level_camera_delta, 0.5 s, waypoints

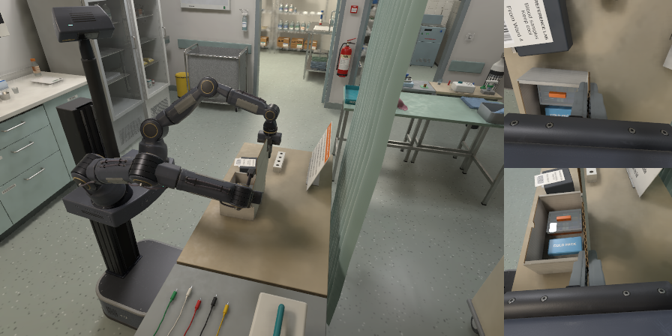R 21 767 970, 19 60 77, 97 0 -24, 2. L 102 767 1297, -2 100 -5, 97 0 -25, 2. Base. Camera 1771, 1 55 84, 100 -3 0

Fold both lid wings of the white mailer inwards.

R477499514500555500498 L472500500500444501498
